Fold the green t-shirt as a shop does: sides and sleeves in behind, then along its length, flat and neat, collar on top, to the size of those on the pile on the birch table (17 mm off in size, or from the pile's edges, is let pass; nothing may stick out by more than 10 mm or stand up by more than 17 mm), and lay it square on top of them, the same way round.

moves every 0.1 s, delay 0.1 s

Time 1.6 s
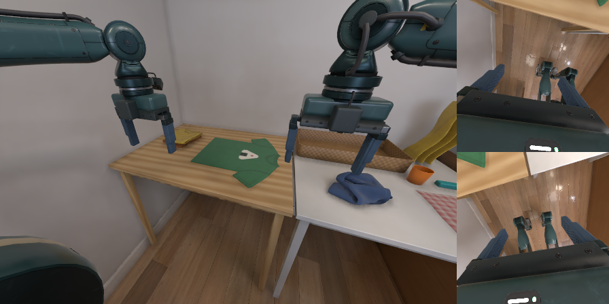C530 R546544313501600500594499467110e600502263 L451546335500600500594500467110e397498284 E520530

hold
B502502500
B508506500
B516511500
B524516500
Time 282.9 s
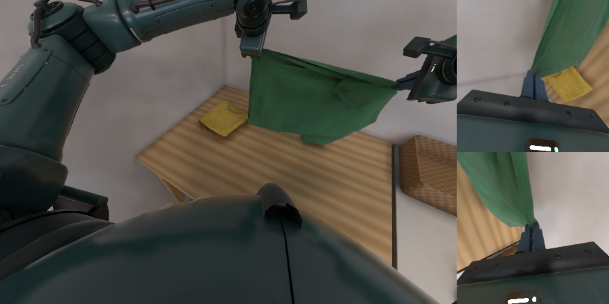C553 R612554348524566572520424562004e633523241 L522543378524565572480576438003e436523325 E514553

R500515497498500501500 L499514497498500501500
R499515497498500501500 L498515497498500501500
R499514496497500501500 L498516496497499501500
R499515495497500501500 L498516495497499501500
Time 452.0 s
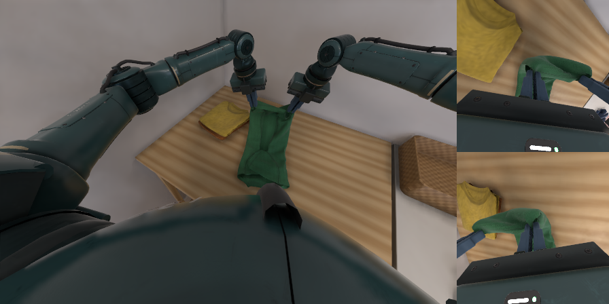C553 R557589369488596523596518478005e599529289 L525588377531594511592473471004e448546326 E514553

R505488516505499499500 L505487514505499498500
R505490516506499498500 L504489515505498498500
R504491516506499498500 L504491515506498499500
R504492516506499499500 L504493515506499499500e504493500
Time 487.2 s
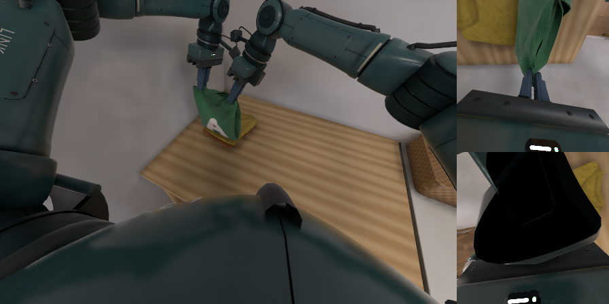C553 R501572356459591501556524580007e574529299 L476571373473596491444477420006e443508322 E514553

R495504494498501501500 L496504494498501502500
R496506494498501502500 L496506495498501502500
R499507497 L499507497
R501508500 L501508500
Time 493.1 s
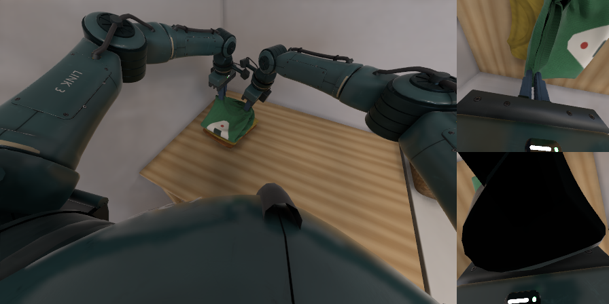C553 R518595379480593531557486581007e571536300 L493594397494598521442514419006e451526326 E514553

R504503505503500498500 L503503505502499499500
R504503505503500498500 L504502505503500498500
R503503505503500499500 L504502504503500498500
R503503505502500499500 L503503504502500498500
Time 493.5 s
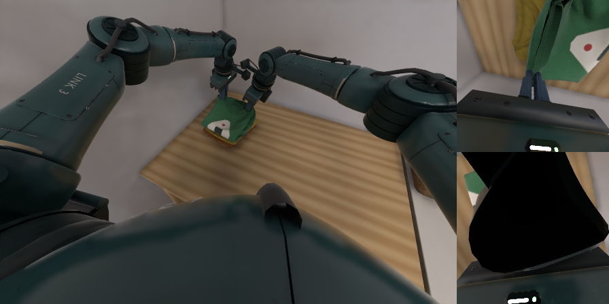C553 R519596381483592534557481580007e570537300 L494595399496597525443518420006e452527326 E514553

R503503504502500498500 L503503504502500498500
R502502503502500498500 L503503503502500499500
R502502503502500499500 L502503503502500499500
R502502503 L502502503502500499500
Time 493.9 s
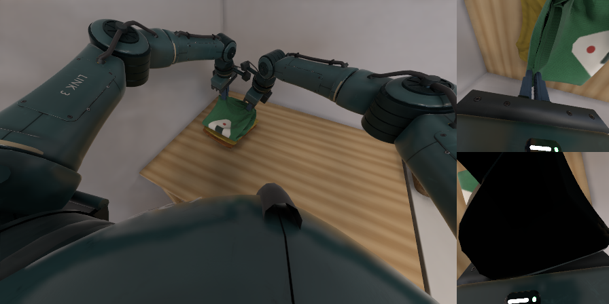C553 R521598383485592537556477580007e570537300 L495596401499596528444522420006e452528326 E514553

R502502502501500499500 L501501502
hold
hold
hold
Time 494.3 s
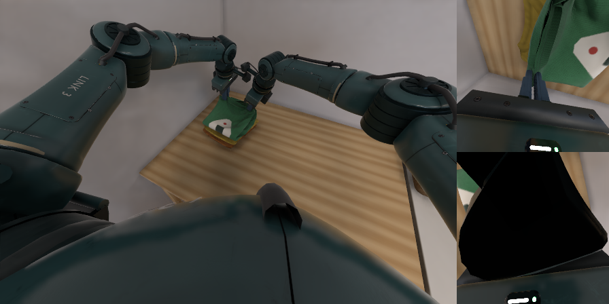C553 R521598384486591538556476579007e570538300 L496597401499596529444524421006e452529327 E514553

R501501501 L501501501
R501502501 L501503501500500499500
R500503501 L501504501
R500504501 L500504501
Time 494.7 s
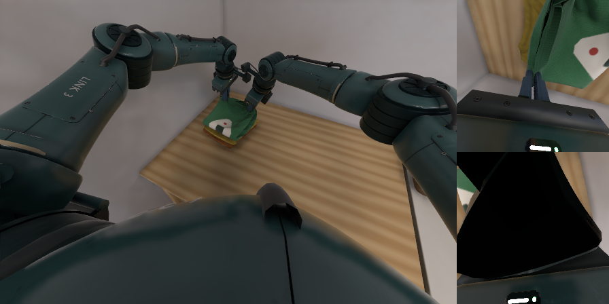C553 R522599384486591538556476579007e569538300 L496598402500596529444524421006e453529327 E514553

R501505501501500500500 L501505501501500500500
R502505501 L501506501
R502506502 L501507501501500499500
R501507502 L501507502
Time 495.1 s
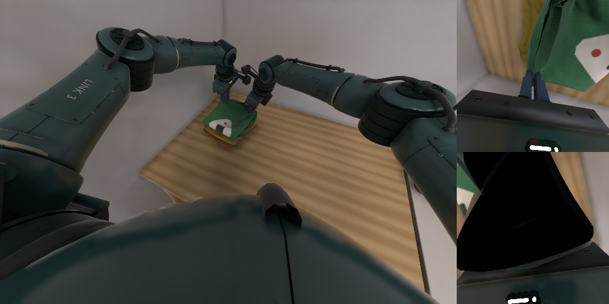C553 R522601385485591539556475579007e569539300 L497600402500595530444525421006e453531327 E514553

R500507502501500499500 L500507502
R501507502 L501507502
R501508501 L501508501501499500500
R501509501 L501509501
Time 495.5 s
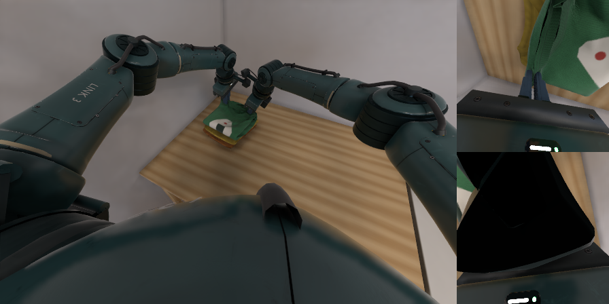C553 R522604386486591540555474579007e568541300 L497603403501595531445526421006e454533327 E514553

R501508501 L500508501
R501508501501500500500 L501508501
R501508501 L501508501501500499500
R501508501 L501507501
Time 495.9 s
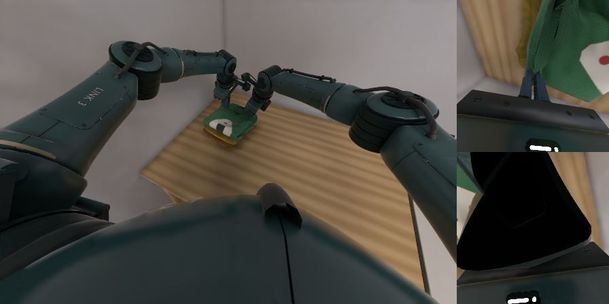C553 R523608386486590540555473579007e568543300 L497607403501595532445527421006e455536327 E514553

R500507501500500499500 L500506501
R500506501 L500506501
R500505501 L500506501
R500505500 L500506500
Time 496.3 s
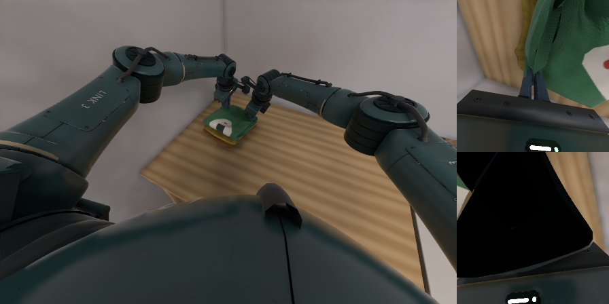C553 R523611386487590541555473579007e566545300 L497609404501595532445528421006e455538327 E514553

R500504500 L500505500
R501504500 L500503500
hold
hold
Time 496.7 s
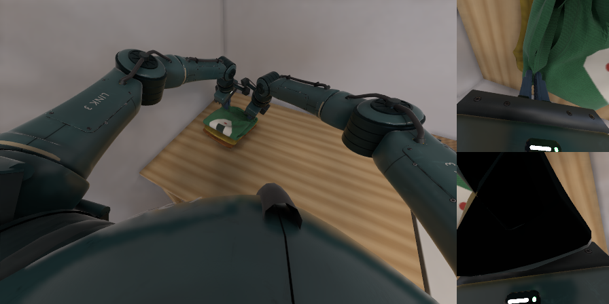C553 R523612386487590541555473579007e566546300 L498611404502595532445528421006e456539327 E514553

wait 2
R501500502501500500507 L501501502500500500508
R502499503501500500513 L502500503501500499514
R502499503501500499500 L502499503
R501499502501500499507 L501498503501500499509
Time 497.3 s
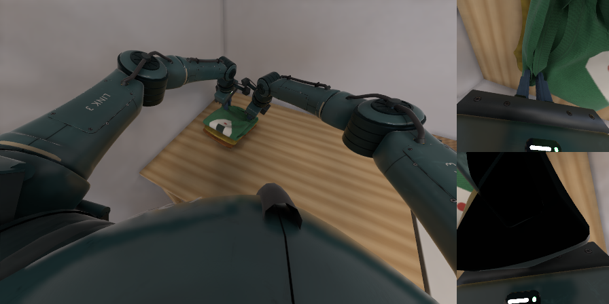C553 R524612387487590541555472578019e566546299 L498611404502594533445528421018e456539326 E514553

R501498502 L502498502
R502498503501500500509 L502498503501500500508
R502498503501500499500 L502498503
R502498503501500499508 L502499503501500499508
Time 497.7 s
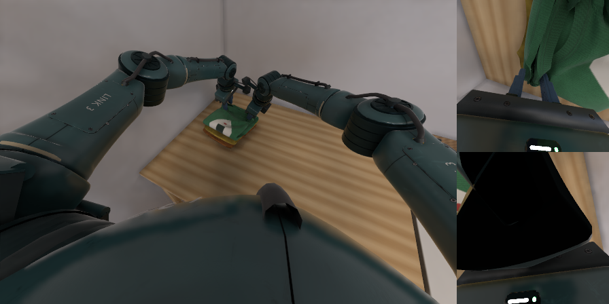C553 R524611388488590543555470578035e566546300 L499610406503594534446530422035e457539326 E514553

R502498503 L503498503
R502498503501500499508 L502498503501500499508
R502498503 L503498503
R502498504501500499508 L501498504501500500508
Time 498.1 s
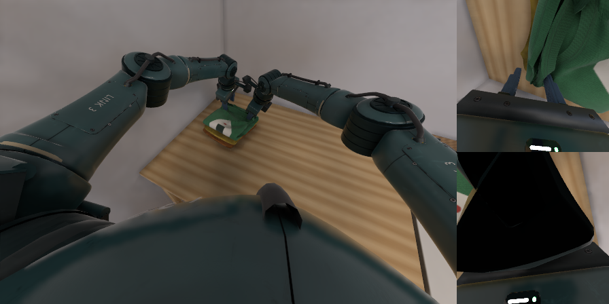C553 R525610389489589544555469578050e565546300 L500609407504594535446532422051e458540326 E514553

R502498503 L502498503501500499500
R502498503501500500508 L503498503501500499507
R502498503 L502497503
R502498503501500499504 L502498503501500500504
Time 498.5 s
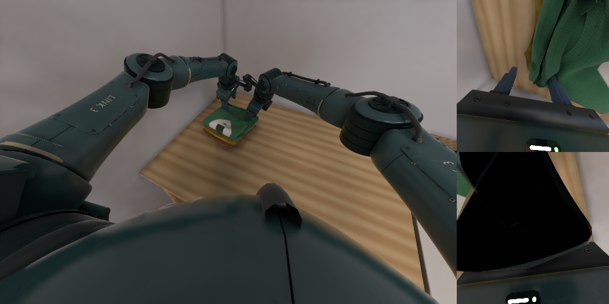C553 R526609391490589545554467577063e564546300 L500608408505593536446533422063e460540326 E514553

R501499502 L502498503
R501499502 L501499502501500499500
hold
R500500500
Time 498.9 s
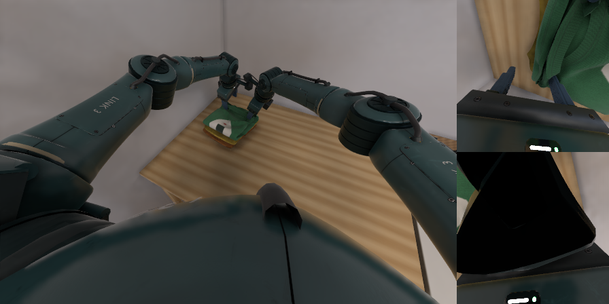C553 R527608392490588546554466577070e564545300 L501608409505593537446534423070e461541326 E514553

hold
hold
hold
R501500501501500500500 L501500501
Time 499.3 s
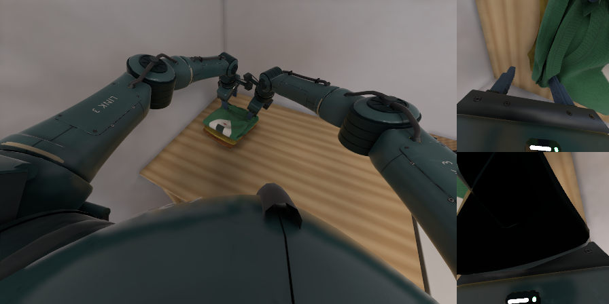C553 R527608392490588546554466577070e564545300 L501608409506592538446535423070e460541326 E514553

R501501501501500499496 L501500502501500500497
R501501502501500499500 L502501502501500499500
R501501502501500499494 L501501502502500499500
R502501502502500499500 L502501502
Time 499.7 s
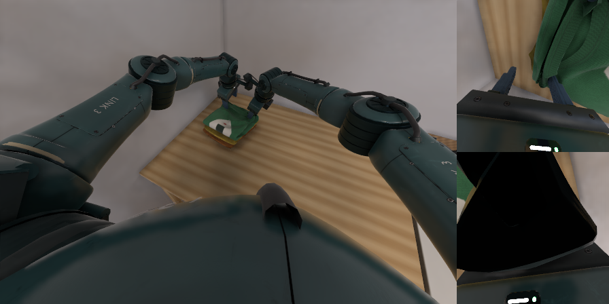C553 R527609393491588547554464576064e564546300 L502608410506592539447536423067e461541326 E514553

R502501502502500499500 L502501503502500499495
R502501503502500498500 L502501502e501497499
R501502503502500498495 L501501503501500499500
R502502503502500499500 L502500503502500498500
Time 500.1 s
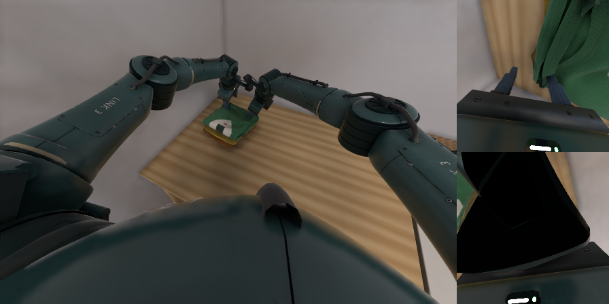C553 R528609394493586550553461575060e564546300 L502608411507591541447538424062e461541326 E514553

R503502503502500499500 L503502502502500498495
R503501503502500498500 L502501503502500499500
R502501503502500498496 L502502503502500499500
R502501503502500499500 L502502503502500498500
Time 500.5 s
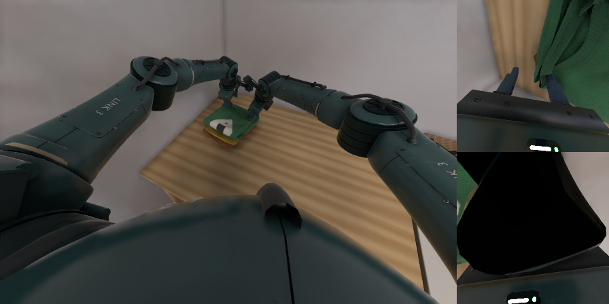C553 R529610395495585552552458574056e563547300 L503609412509589544448542425057e461542326 E514553

R502502503502500499500 L502501503502500498496
R503501503502500498500 L502501503502500499500
R502501503502500498496 L502502503502500499500
R502501503502500499500 L502502503502500499500
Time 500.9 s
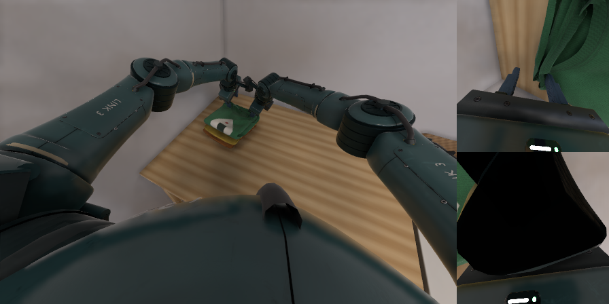C553 R530610396496584555551454573052e563547300 L504609414511588546449545427053e461542326 E514553

R502502502502500499500 L501501502502500499497
R502501502 L501501502502500499500
R501501502501500499500 L501501502
L501501501500500499500
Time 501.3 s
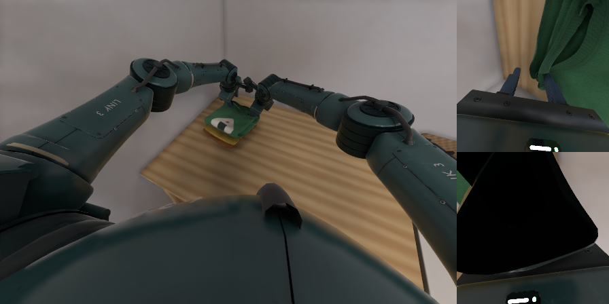C553 R530611397497582557551452572051e563547300 L505609415512586549450548428050e461543326 E514553

hold
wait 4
L500501501
hold
L500502501
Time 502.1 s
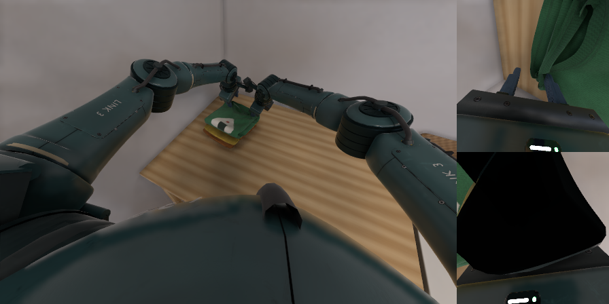C553 R530611397498582557550452572051e563547300 L505610415513586549450548428050e461543326 E514553

hold
L500501500
hold
hold
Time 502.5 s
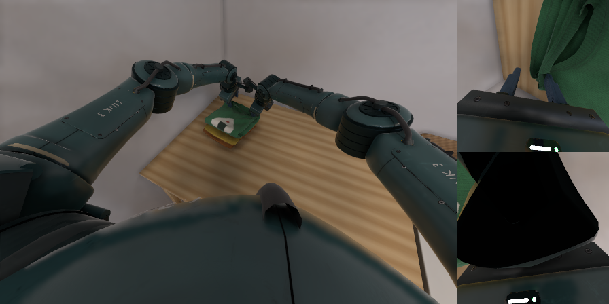C553 R530611397498582557550452572051e563547300 L505610415513586549450548428050e461543326 E514553

R501501501501500499500 L500501502501500499500
R501502502 L501502502502500499500
R502502503501500499500 L501502502502500499500
R502502502501500499497 L502502503502501499500
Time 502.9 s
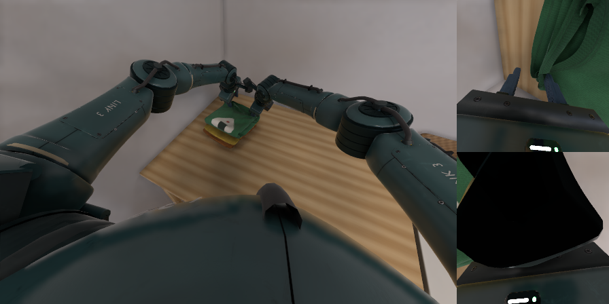C553 R531611398498582558550451571051e563547300 L505610415514586550450549428050e460543326 E514553

R502503502502500499500 L502503503502501499500
R502503503502500499500 L502503503502500499497
R502503503502500498500 L502504503502500498500
R502504504502500498500 L503505503502500498500
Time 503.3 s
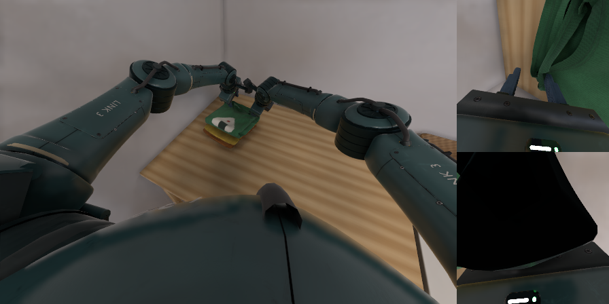C553 R531611399499580560549448570048e563548300 L505610416515584552451552430047e460543326 E514553

R502504503502500498500 L503504503502500498500
R503505503502500498497 L504505504502500498500
R503505504 L504506504502500498500
R503505504502500499500 L503507503503500498500
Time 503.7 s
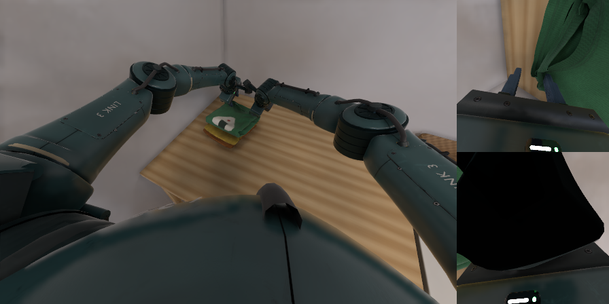C553 R532611400501578562548445568045e562548300 L506610417517582554452555431047e460544326 E514553

R501505503502500498500 L503507503
R502505504502500498500 L504508503502501499497
R502506504 L504509503502501498500
R503506503501501499500 L503509503502500498500
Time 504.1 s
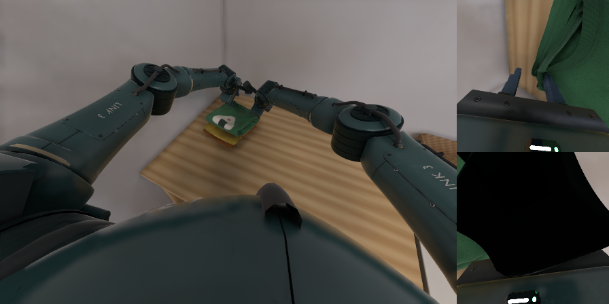C553 R532612401502576565547442567045e561549300 L507610419518580557453558433046e460545326 E514553

R503506503501501498500 L503509503
R502506503501500498500 L503509503501500499500
hold
hold
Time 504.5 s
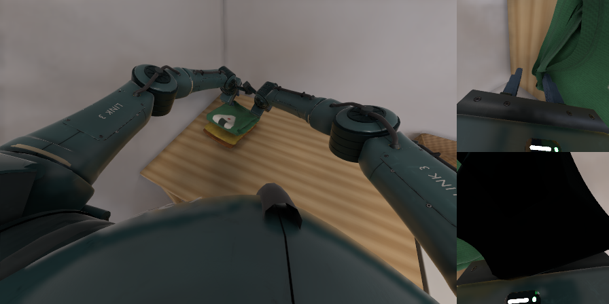C553 R533612402504575566546440565045e560550300 L507610420519579559454560435043e460545326 E514553

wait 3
R503505503501500499500 L503508502501500499500
R503504503502500499497e500498501 L504507503502500498500
R503503504502500498500e498496500 L504506503502501498500
R503501504502500498500e498499501 L504505503502501498497
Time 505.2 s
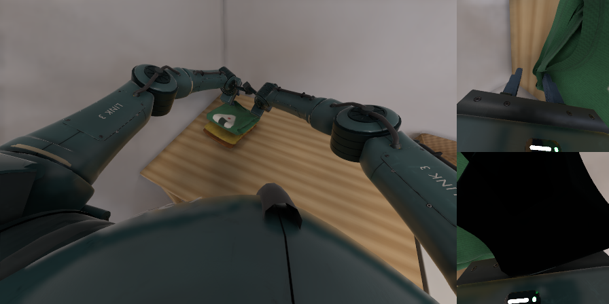C553 R533612402504574567546439564041e561549300 L508610420520577560455562435043e460545326 E514553

R503499505502500498500 L504503504503500497500
R504498506503500498500 L505502505503500497500
R503496505503500498500 L504500505503500498500
R502494504502500498500 L504498504503500498500
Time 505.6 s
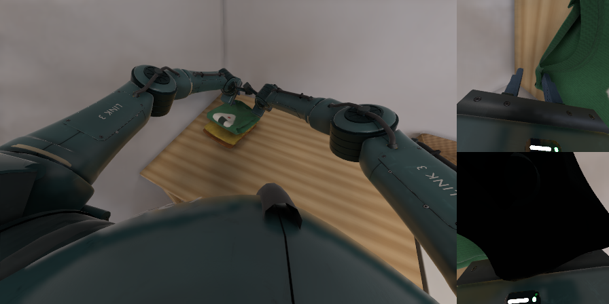C553 R535612404506571570544435562041e560549300 L509610421522575563456565438040e460546326 E514553

R501493502 L503495502501500499500
R500491501500500500500 L501491501500500500503
R500488500499500501500 L500488500499500501500
R500487499498500501503 L499487499498500501500
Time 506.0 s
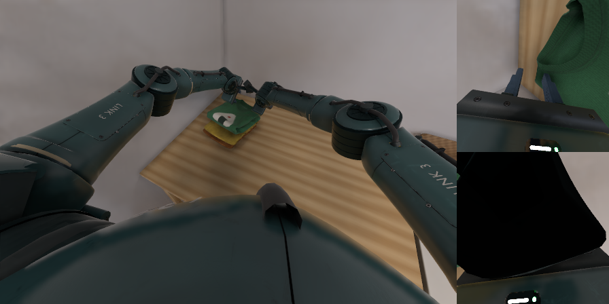C553 R535609404508570571543433561041e560548300 L510608422523573564457567439043e460545325 E514553

R500487499498500502500 L500487499498500501500
R499487500498500502503 L500488499497500502504
R499488499497500502500 L499490499497500502500
R498489498497500502500 L498490498497500502500
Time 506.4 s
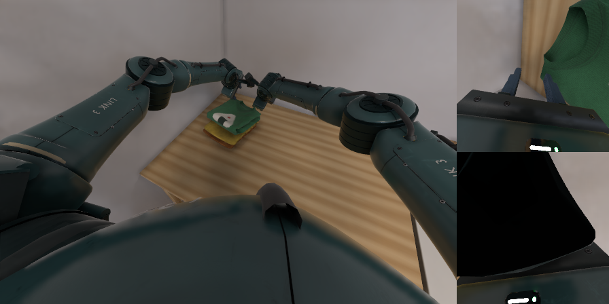C553 R535603404506572569544436563047e563544300 L509602421522576561456564437047e459542326 E514553

R497490497497500502500 L497490497497500503500
R497490495497500503503 L496490495496500503504
R496491494496500503500 L496492494496500503500
R496492494495500503500 L495492493496500503500
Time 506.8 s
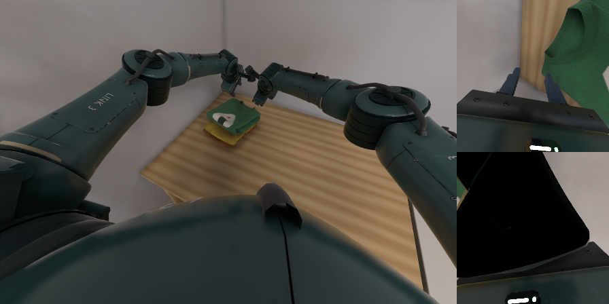C553 R534598403503575566547441566050e564541300 L508598420519580557454559434051e459538326 E514553

R494492493495500503500 L494492492495500503500
R494492492495500503504 L494492492495500503503
R493493491495500504500 L495493492495500503500
R494493491495500504500 L494494492495500504500
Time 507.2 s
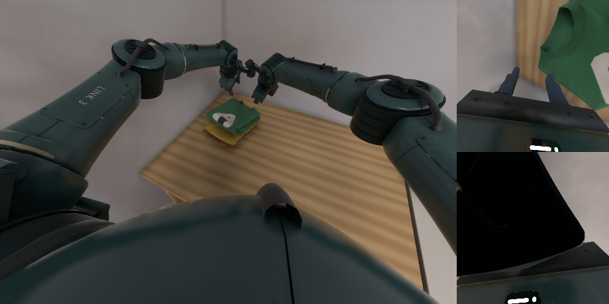C553 R532595400500580560549448570054e565538300 L506594417515584552451552430054e457534326 E514553

R494493491495500504500 L493494492495500504500e500491500
R494494491495500503500 L494495491495500503500e499491500
R494495492496500503500e502493500 L494495492496500503500e498492500
R494495492496500503503 L494495492496500503503
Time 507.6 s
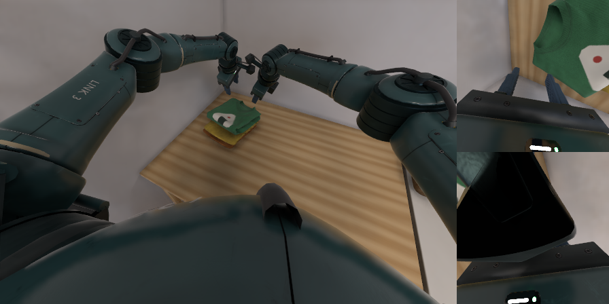C553 R529592396496584553552456573054e567536300 L503591413511589545449544426054e456531326 E514553

R494495492496500503500 L494496492495500503500
R494496492495500503503 L495496493495500503500
R495497493495500503500 L495496493496500503500
R495497492496500503500 L494497492496500503500
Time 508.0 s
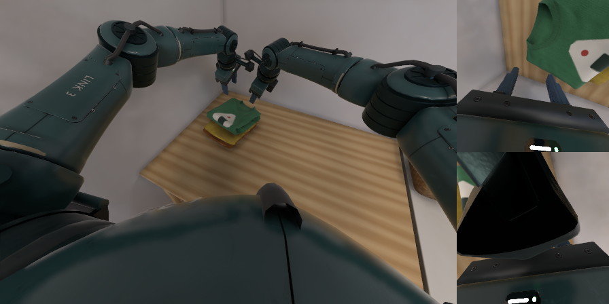C553 R527589392492587548554463576057e568534300 L501589409507592539447536424057e456528326 E514553

R494497492496500503500 L494497492496500503500
R494497493496500503500 L495497493496500503503
R495497493497500503500 L495498493497500502500
R495498493497500503500 L495498493497500502500
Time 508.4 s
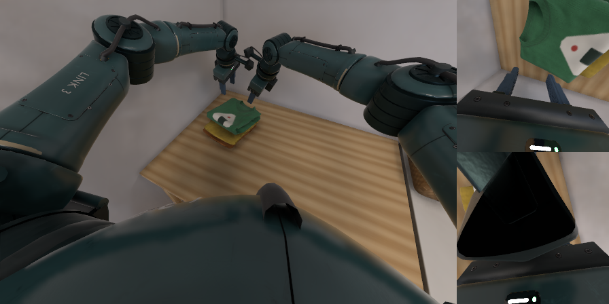C553 R524588389488590542555471578057e568533300 L498588406502594534445529422060e455527326 E514553

R495498493497500502500 L495498493497500502500
R495498493497499502503 L496498494497500502500
R496498494497500502500 L496499495497500502500
R497499495497500502500 L496499494497500502500
